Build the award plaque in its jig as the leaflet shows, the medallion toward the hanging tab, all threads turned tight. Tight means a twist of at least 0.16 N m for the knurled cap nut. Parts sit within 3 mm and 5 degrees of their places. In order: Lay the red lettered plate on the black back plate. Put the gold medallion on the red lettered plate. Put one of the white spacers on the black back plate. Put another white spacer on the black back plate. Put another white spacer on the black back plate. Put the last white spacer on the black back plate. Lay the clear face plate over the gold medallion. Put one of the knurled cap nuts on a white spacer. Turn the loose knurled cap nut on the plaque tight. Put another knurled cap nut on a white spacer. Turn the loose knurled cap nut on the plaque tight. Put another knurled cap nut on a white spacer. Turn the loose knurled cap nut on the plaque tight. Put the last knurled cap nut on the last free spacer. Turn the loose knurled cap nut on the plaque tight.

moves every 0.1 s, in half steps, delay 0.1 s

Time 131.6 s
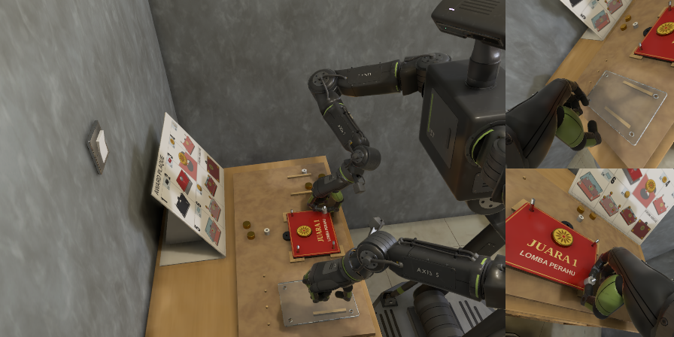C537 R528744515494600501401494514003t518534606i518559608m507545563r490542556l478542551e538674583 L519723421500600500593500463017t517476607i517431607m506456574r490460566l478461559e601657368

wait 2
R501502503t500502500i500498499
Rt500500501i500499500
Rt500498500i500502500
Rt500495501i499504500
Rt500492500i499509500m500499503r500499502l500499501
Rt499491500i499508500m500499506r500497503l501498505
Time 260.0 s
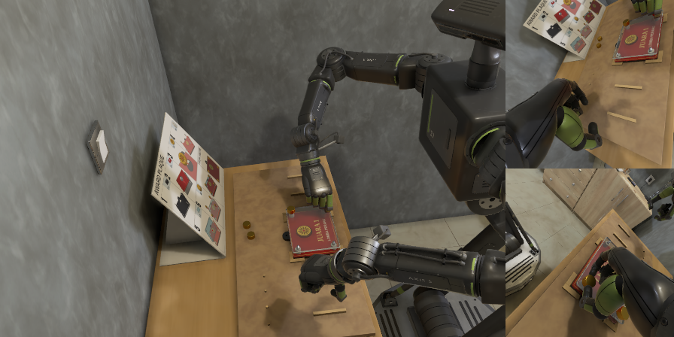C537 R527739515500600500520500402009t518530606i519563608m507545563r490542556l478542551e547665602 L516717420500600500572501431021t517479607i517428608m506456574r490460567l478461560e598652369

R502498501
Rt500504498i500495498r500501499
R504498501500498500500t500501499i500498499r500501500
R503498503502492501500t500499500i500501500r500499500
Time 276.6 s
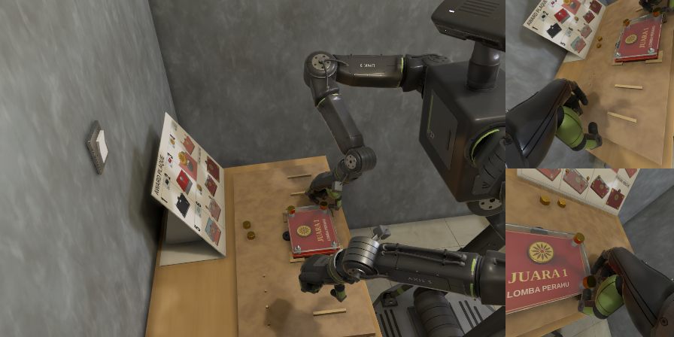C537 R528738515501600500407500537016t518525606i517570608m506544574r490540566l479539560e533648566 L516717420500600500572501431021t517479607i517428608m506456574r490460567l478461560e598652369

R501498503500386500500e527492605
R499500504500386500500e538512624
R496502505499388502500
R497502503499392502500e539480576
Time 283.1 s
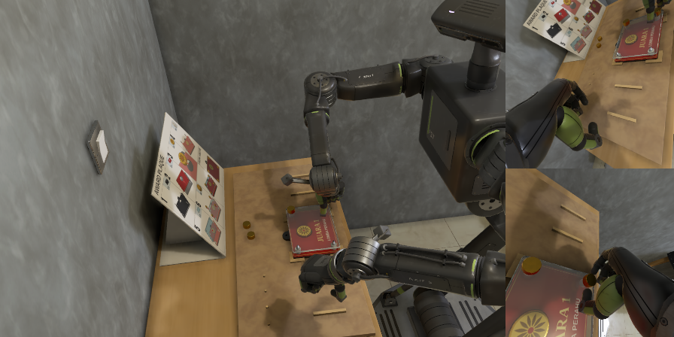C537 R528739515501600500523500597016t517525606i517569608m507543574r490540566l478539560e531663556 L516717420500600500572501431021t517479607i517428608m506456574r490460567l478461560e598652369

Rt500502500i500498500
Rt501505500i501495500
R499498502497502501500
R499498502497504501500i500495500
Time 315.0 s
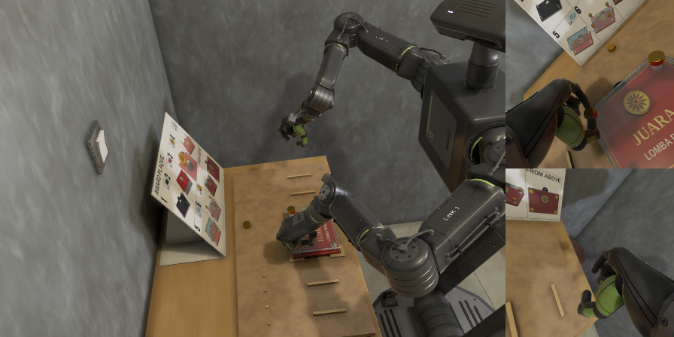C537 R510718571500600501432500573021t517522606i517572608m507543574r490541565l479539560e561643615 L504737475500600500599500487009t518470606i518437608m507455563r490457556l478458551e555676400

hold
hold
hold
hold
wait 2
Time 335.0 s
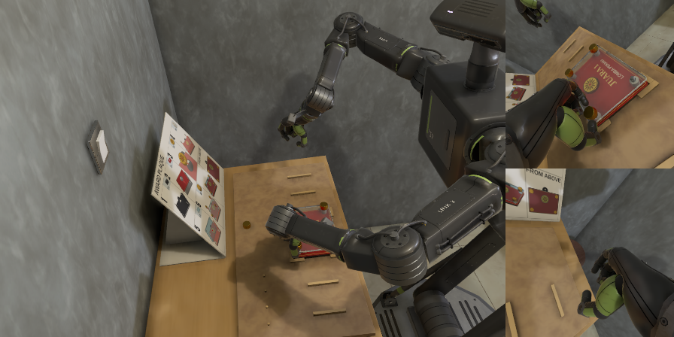C537 R510718571501600501432500573021t517522606i517572608m507543574r490541565l479539560e561643615 L503738476500600500488500401016t517475606i517430608m506457574r490460566l478461559e551673404

L503500497502504501500i501505500
L503500499500504500500i501505500
L502498501500512500500i500501500
L502498501499532502500t500502499i500501499
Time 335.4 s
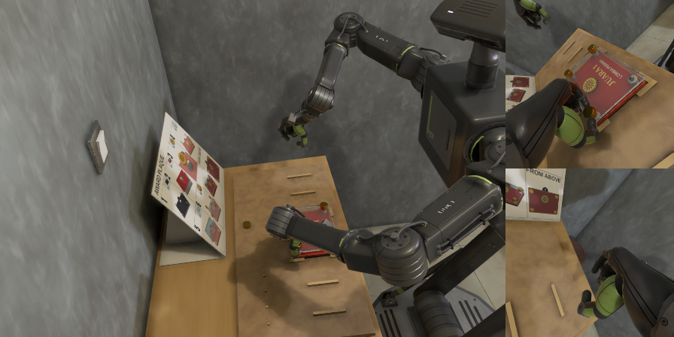C537 R510718571500600501432500573021t517522606i517572608m507543574r490541565l479539560e561643615 L503738475500600500485500401009t517471606i518435608m506457574r490460566l478461559e551673405

L503500499499558502500t500500499i500503498m500500498r500500499l501500499
L502498501500588500500t500497498i501506497m500500497r500500497l501500497
L502498501500606500500m500500497
L502498501500612500500t501495499i501507498m500500497r500500497
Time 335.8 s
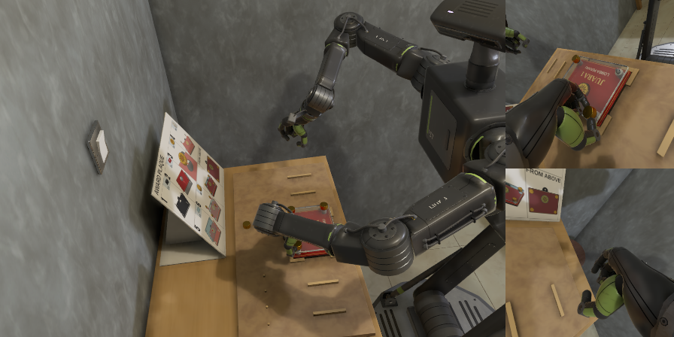C537 R510718571500600501432500573021t517522606i517572608m507543574r490541565l479539560e561643615 L503739476500600501438500422009t517470605i518436607m506457572r490460564l479461558e543675421

L504498499499614502500m500500497r500500497l500500498
L505498497499616502500i501507498m500500497l501500498
L503498497497614501500m500500497r500500497l500499498
L503498497497614501500m500500497r500499497l500499498
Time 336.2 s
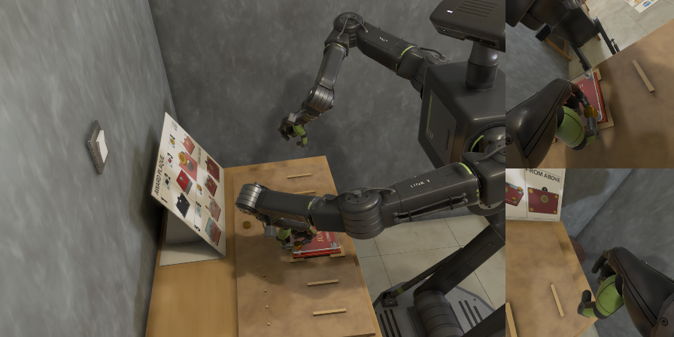C537 R510718571500600501432500573021t517522606i517572608m507543574r490541565l479539560e561643615 L504739477500600501400500496008t518470606i518436608m506457569r490460561l479460555e539673443

L504500495500614500500m500500497l500500498
L502500494500614500500m500500497r500499497l500499498
L502500494499614502500
L500500494499614502500m500499498r500499498l500499498e497458484
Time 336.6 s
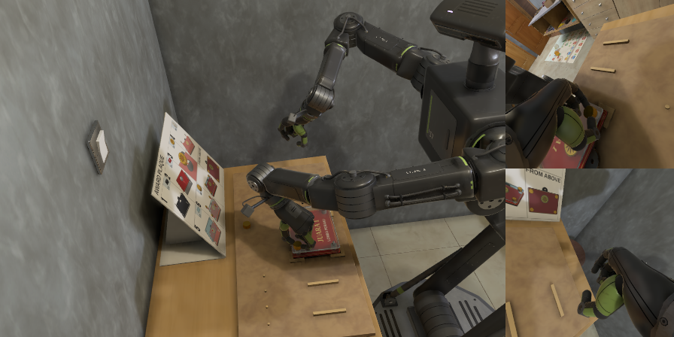C537 R510718571500600501432500573021t517522606i517572608m507543574r490541565l479539560e561643615 L505739476501600500432500574008t518469606i518436608m506457565r490459558l479459552e538668446

L500500494500614500500
L500500494500614500500
L499500496502616501500t500496498m500499499r499498499
L497500495502614501500
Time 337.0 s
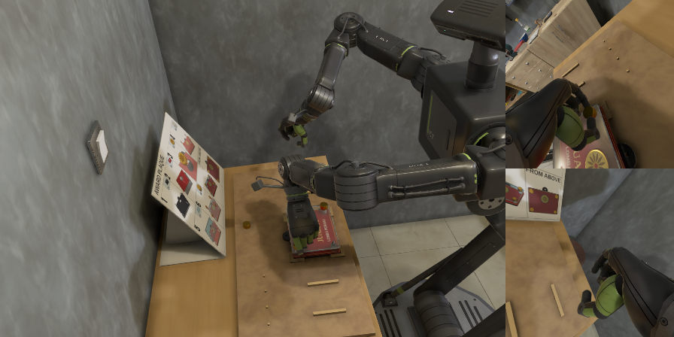C537 R510718571500600500432500573021t517522606i517572608m507543574r490541565l479539560e561643615 L505738476501600499512501599008t517470606i518436608m506456563r490458556l478459551e538658438

L500500494502614501500e512478424
L500500494503614499500
L499500496503614499500
L499500497502616501500
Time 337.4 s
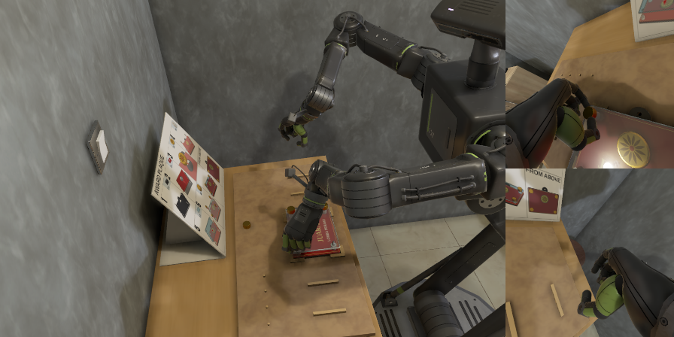C537 R510718571501600501432500573021t517522606i517572608m507543574r490541565l479539560e561643615 L504738475501600499583500556009t517470606i518437608m506455563r490457556l478459551e542652423

L499500497503616499500
L499500497503616499500
L501500498504612499500
L502500501504604499500e519452485
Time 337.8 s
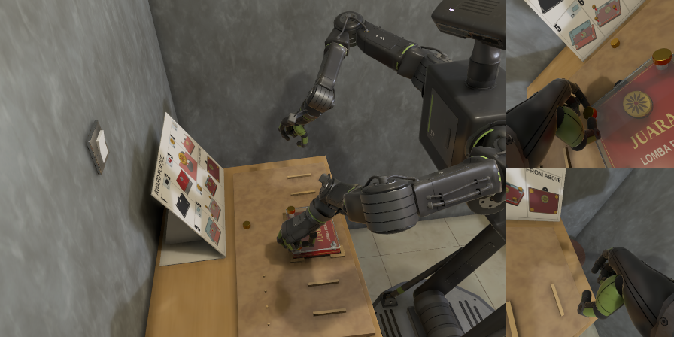C537 R510718571500600501432500573021t517522606i517572608m507543574r490541565l479539560e561643615 L504739475500600498596500473009t518470606i518437608m506455563r490457556l478459551e549646407

L502498501504586499500
L502496501503550499500e501456523
L503498499503516499500
hold
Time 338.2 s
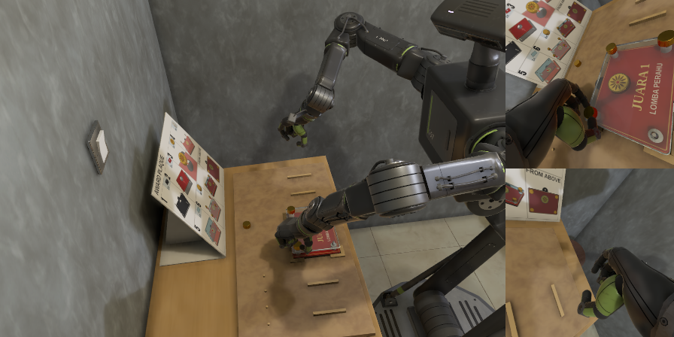C537 R510718571500600500432500573021t517522606i517572608m507543574r490541565l479539560e561643615 L503739475499600498571499429009t519470606i518437608m506455563r490457556l478459551e550638411

hold
L503498499500500500500
hold
hold
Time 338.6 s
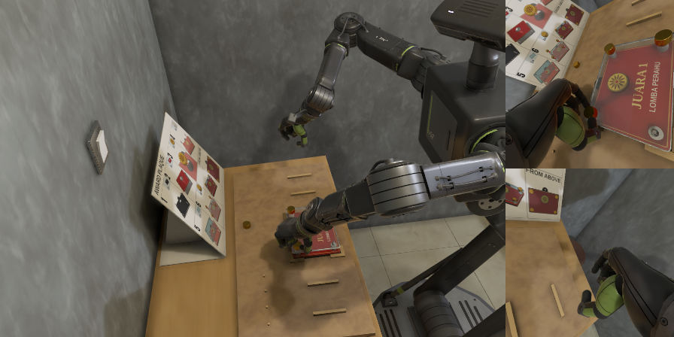C537 R510718571500600501432500573021t517522606i517572608m507543574r490541565l479539560e561643615 L503739475498600498570499429009t519470606i518437608m506455563r490457556l478459551e549638411

hold
Lt498496498i501505498
L503498499503498499500t499499499i500502499
L504498499505492497500t500501500i500499500e502516488
L506498502505476497500t500503501i500497500e509546461
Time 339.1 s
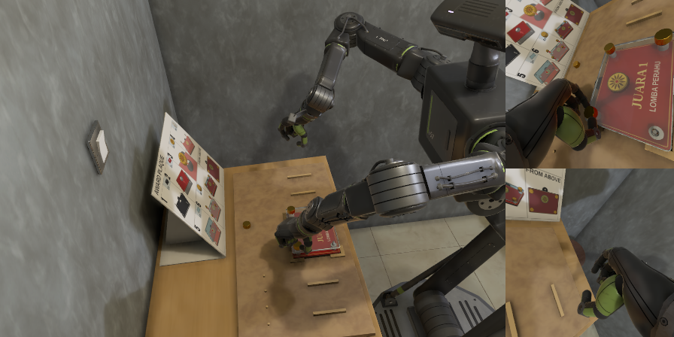C537 R510718571500600501432500573021t517522606i517572608m507543574r490541565l479539560e561643615 L503739475499600498572500430010t519471606i518437608m506455563r490457556l478459551e550639410

L506496500503454497500t499505501i499495500e512574449
L507494498503424499500
L507494498500400500500t500503499
L506492502499388502500t500501499m500501505r500502504l500500503e467536548
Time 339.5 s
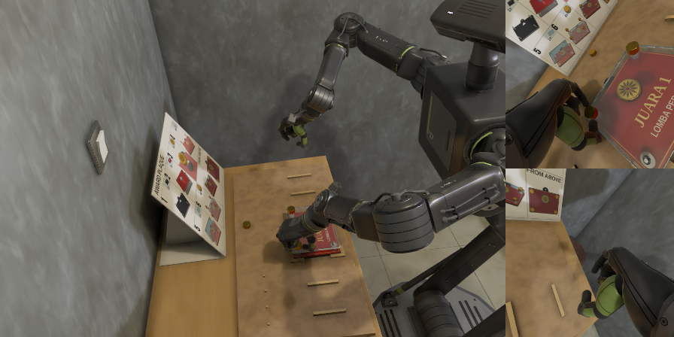C537 R510718570500600501432500573021t517522606i517572608m507543574r490541565l479539560e561643615 L503738474500600499597499476017t518475607i517432608m506455563r490457556l478459551e550654404

L505496504500384500500t499500499i500499500m500501506l500501503e458528577
L505498504500386500500m500500506r500502507l501502506
L506500502500386500500m500500506r500500504l500501504e465526589
L506498502499386502500m500500505r500500504l500500503
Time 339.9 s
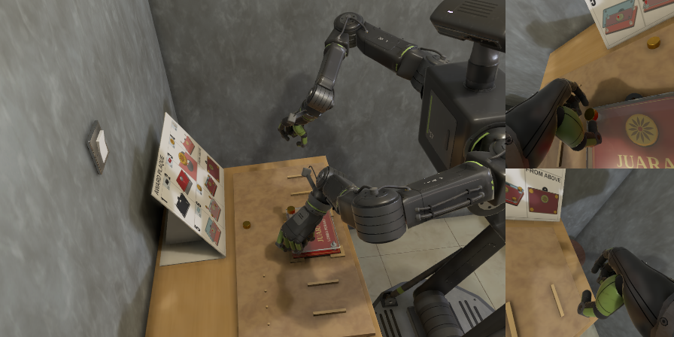C537 R510718571501600501432500573021t517522606i517572608m507543574r490541565l479539560e561643615 L504738475501600500581500558017t517476606i517431608m506456570r490459562l478460556e542659421

L506498502499386502500m500501504l500500502
L506500502498388499500r500500502e485530577
L506500502499388497500m500500501r500500502e491514573
L505498504500386500500l501500501e495502568
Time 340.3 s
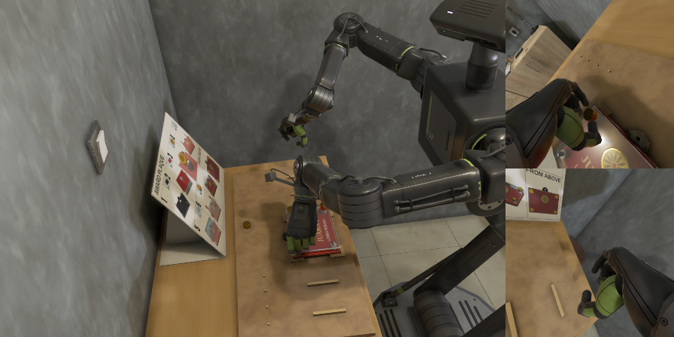C537 R510718571501600501432500573021t517522606i517572608m507543574r490541565l479539560e561643615 L504738476501600500508500600017t517476606i517431608m506457574r490459565l478460558e539665437

L501496503500388500500r500501501e499500556
L500500500500388500500r500501501
L500496500500388500500
L501498498500388500500
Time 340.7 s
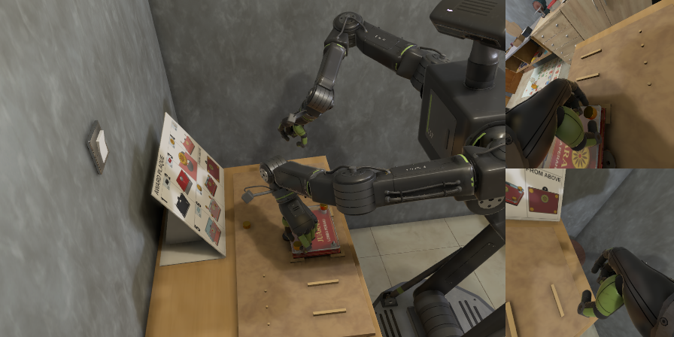C537 R510718571501600501432500573021t517522606i517572608m507543574r490541565l479539560e561643615 L504738476501600500430500571017t517476606i517431608m506456574r490460566l479460559e538668447

L501500498500390500500
L499498496500388500500
L499498496499388502500
L501498496499388502500
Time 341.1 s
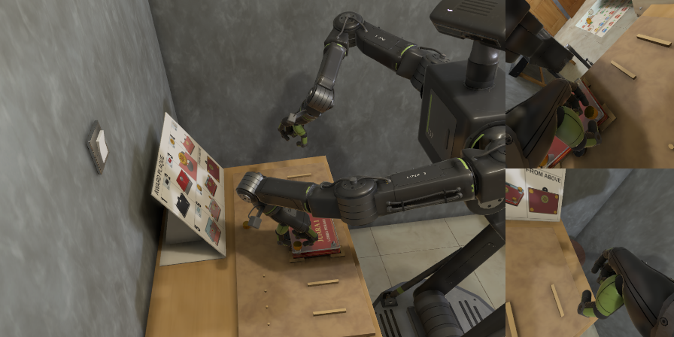C537 R510718571500600501432500573021t517522606i517572608m507543574r490541565l479539560e561643615 L504738476500600500400500494017t517476606i517431608m506456574r490460566l479460559e539673441

L501498496502388501500
L501498496502388501500
L501500496499388502500
L501502496499386502500
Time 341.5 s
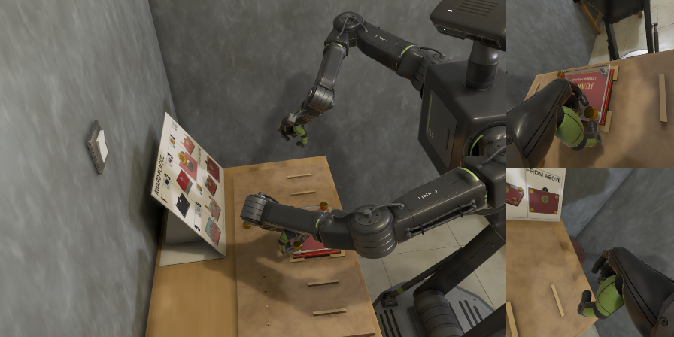C537 R510718570501600501432500573021t517522606i517572608m507543574r490541565l479539560e561643615 L503738476500600499439499421017t517476606i517431608m506456574r490460566l479460559e545676418

L503502497502392501500
L503498497504430501500
hold
L502498501501496503500
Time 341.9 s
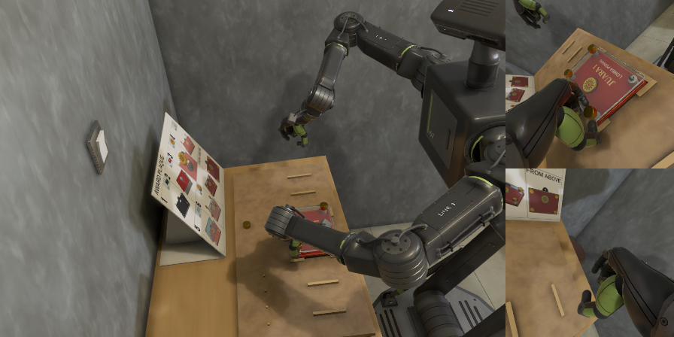C537 R510718570500600501432500573021t517522606i517572608m507543574r490541565l479539560e561643615 L503738475500600500487500401017t517476606i517431608m506456574r490460566l479460559e552675404

L502500501
hold
hold
hold
Lt500495500i500505500
